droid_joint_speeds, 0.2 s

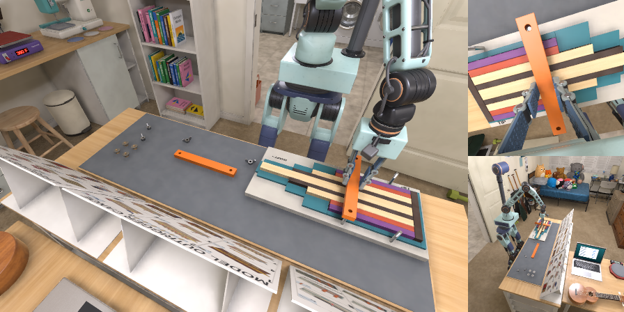R joints -21 39 12 109 -13 33 40, 438 235 106, 0 0 -100, 0 -100 0, 29. Torso joints 426. Base. Camera 950 106 610, -64 -31 -71, -42 91 -1

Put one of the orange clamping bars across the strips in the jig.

[-0.01, 0.01, -0.01, 0.00, 0.00, -0.01, 0.01, 1.00, 0.000, 0.000, 0.000, 0.00]
